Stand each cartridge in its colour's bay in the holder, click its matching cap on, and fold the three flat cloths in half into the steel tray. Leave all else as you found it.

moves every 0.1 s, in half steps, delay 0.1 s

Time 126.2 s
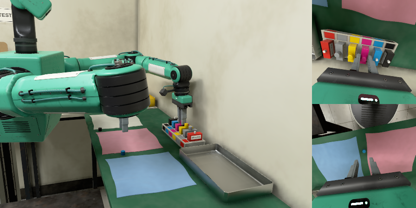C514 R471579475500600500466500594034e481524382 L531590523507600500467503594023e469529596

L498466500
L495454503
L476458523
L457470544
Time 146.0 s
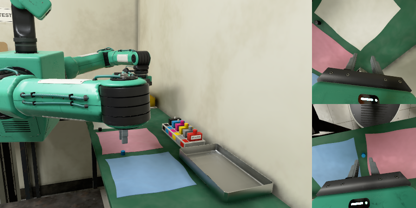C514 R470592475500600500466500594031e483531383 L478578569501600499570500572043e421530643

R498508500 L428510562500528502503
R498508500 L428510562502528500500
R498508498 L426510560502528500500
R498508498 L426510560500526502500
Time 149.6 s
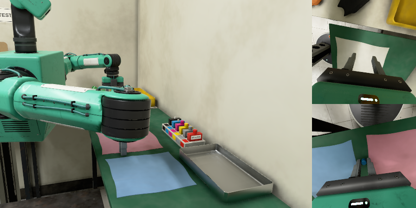C514 R470603475500600500466500594019e483538383 L443584599500600499594500533050e366539651

hold
R498498498500500500497
R498498498
R498498498500500500497
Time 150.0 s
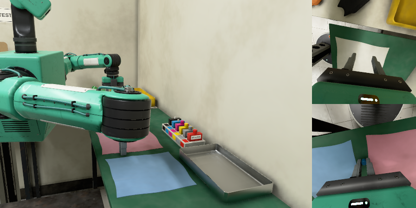C514 R470603475500600500466500594015e483538383 L443584599500600499594500533050e366539651

hold
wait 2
R498486498500500498490e500486502
R498470498e498476498
R498446500500500500500e498468500 Le506500501
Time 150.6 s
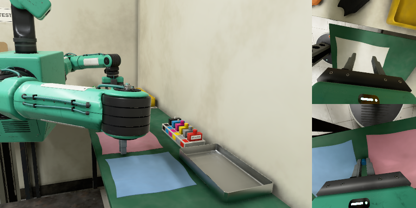C514 R470600475501600500466500594015e483535383 L443584599501600499594500533050e366540651

R500426500e498462502
R507416507e499454506 Le504492501
R517422519e504458517
R538444540e513468534
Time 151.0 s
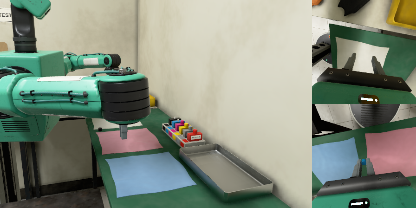C514 R472583477500600500466500594015e483526384 L443584599500600499594500533050e366539651

R558470557
R567488567
R568496569
R568500571
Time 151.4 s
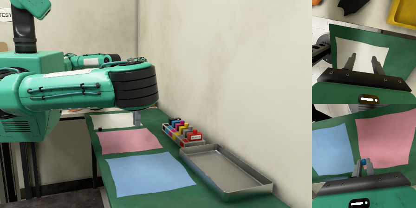C514 R486579491500600499466501594015e488524398 L443584599500600499594500533050e366539651

R568500571
R568500569
R568500569e513502573
R570500569e510500578
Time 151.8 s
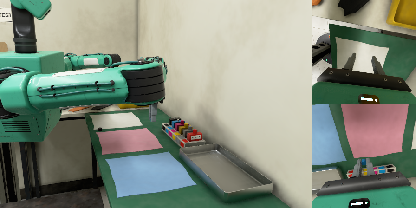C514 R502579509499600499466501594015e492525414 L443584599500600499594500533050e366539651

R570498571e508504582
R570500571e504506581
R570500569
R571500567
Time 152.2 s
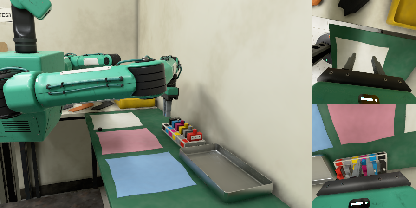C514 R518579525499600499466500594015e493525432 L443584599500600499594500533050e366539651

R565504565
R542516543
R519528519
R508526503
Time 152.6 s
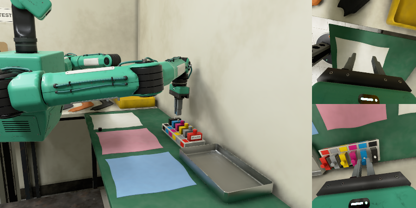C514 R525583533500600499466500594015e492529446 L443584599500600499594500533050e366539651

R502516498
R498506498500500498500
hold
hold
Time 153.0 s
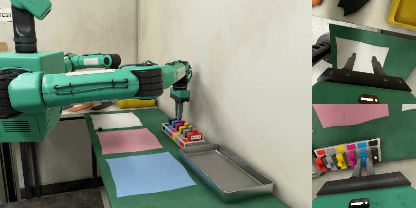C514 R526585533501600500466501594015e492530446 L443584599501600499594500533050e366539651

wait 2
R498500498
hold
R496502497
R496504497
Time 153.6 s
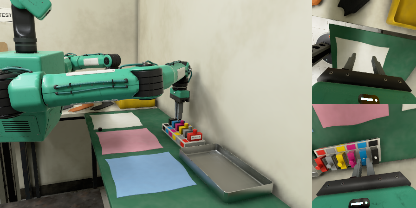C514 R526585533501600500466501594015e492530446 L443584599500600499594500533050e366539651

R498504498
R500504498
R498504498
hold
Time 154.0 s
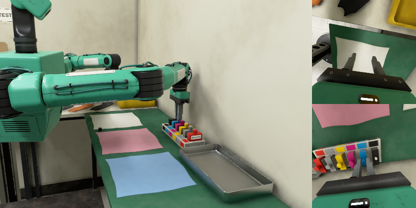C514 R526587533501600500466501594015e492531446 L443584599500600499594500533050e366539651

R498500498
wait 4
R498500498
R498502498
R498504498
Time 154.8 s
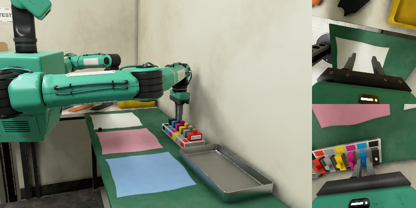C514 R526588533501600500466501594015e492531446 L443584599501600499594500533050e366539651

R498504498
R498504498
R498506498
R498508498
R498510498
R498512498e499500506
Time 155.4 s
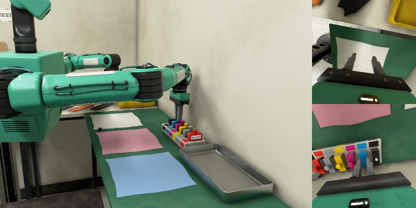C514 R526588533501600500466500594015e492532446 L443584599501600499594500533050e366539651

R498514498
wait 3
R498510498
R498506498
R498502498
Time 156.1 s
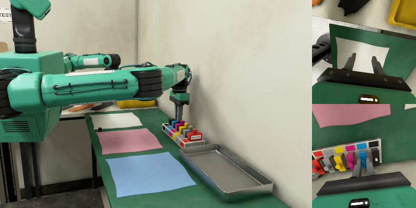C514 R526588533501600500466500594015e492531446 L443584599501600499594500533050e366539651

R498498498
R498494498
hold
R498494498
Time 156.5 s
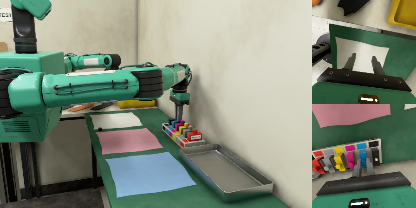C514 R526588533501600500466500594015e492531446 L443584599500600499594500533050e366539651

R499494496
hold
hold
R498498498
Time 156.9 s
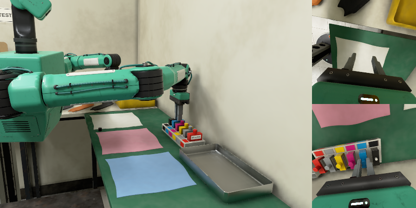C514 R526587533501600500466500594015e492531445 L443584599501600499594500533050e366539651

hold
R498500498
hold
R498502498
R498502498
hold
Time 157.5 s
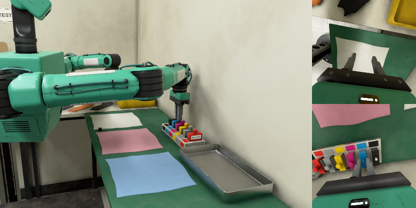C514 R526588533501600500466500594015e492531446 L443584599501600499594500533050e366539651

hold
R498498498500500500510
R498498498500500500507
hold
